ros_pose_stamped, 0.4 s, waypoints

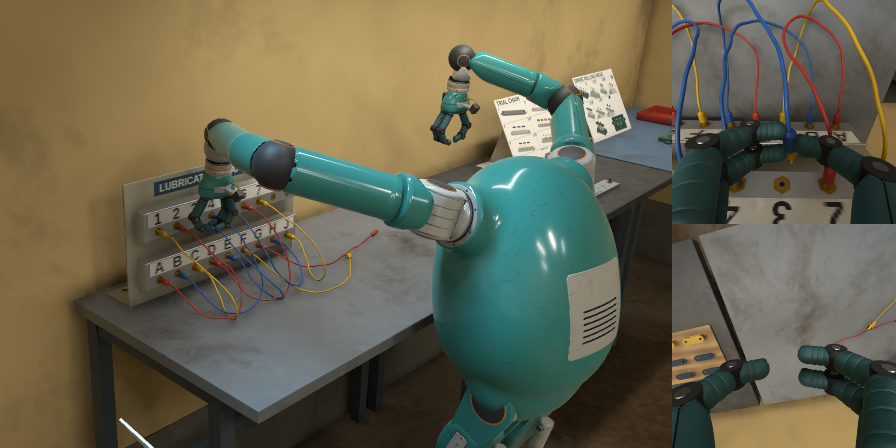R 452 -278 303, 5 0 -100, 1 100 0, 24, tips 0 -21 129, 12 20 130, -12 20 130. L 514 447 182, 14 2 -99, -12 99 0, 5, tips 0 17 130, 12 -6 131, -12 -4 133. Base. Camera -936 1337 861, 70 -61 -36, -64 -76 5
right_pose: {position: {x: 0.4518, y: -0.2775, z: 0.3029}, orientation: {x: 0.007, y: 1.000, z: 0.000, w: 0.023}}
right_gripper: {position: 0.0243}
right_thumb: {thumb_x: 0.0000, thumb_y: -0.0214, thumb_z: 0.1295}
right_index: {index_x: 0.0115, index_y: 0.0198, index_z: 0.1304}
right_middle: {middle_x: -0.0115, middle_y: 0.0202, middle_z: 0.1303}
left_pose: {position: {x: 0.5141, y: 0.4469, z: 0.1820}, orientation: {x: -0.058, y: 0.996, z: 0.006, w: 0.072}}
left_gripper: {position: 0.0049}
left_thumb: {thumb_x: 0.0000, thumb_y: 0.0168, thumb_z: 0.1300}
left_index: {index_x: 0.0115, index_y: -0.0062, index_z: 0.1314}
left_middle: {middle_x: -0.0115, middle_y: -0.0043, middle_z: 0.1325}
base: {forward: 0.0000, left: 0.0000, turn_left: 0.000}

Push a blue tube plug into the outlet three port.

right_pose: {position: {x: 0.4511, y: -0.2775, z: 0.3023}, orientation: {x: 0.007, y: 1.000, z: 0.000, w: 0.023}}
right_gripper: {position: 0.0242}
right_thumb: {thumb_x: 0.0000, thumb_y: -0.0215, thumb_z: 0.1294}
right_index: {index_x: 0.0115, index_y: 0.0200, index_z: 0.1304}
right_middle: {middle_x: -0.0115, middle_y: 0.0203, middle_z: 0.1302}
left_pose: {position: {x: 0.5454, y: 0.4467, z: 0.1820}, orientation: {x: -0.004, y: 0.997, z: 0.002, w: 0.071}}
left_gripper: {position: 0.0000}
left_thumb: {thumb_x: 0.0000, thumb_y: -0.0004, thumb_z: 0.1197}
left_index: {index_x: 0.0115, index_y: 0.0070, index_z: 0.1231}
left_middle: {middle_x: -0.0115, middle_y: 0.0116, middle_z: 0.1223}
base: {forward: 0.0005, left: -0.0006, turn_left: -0.001}
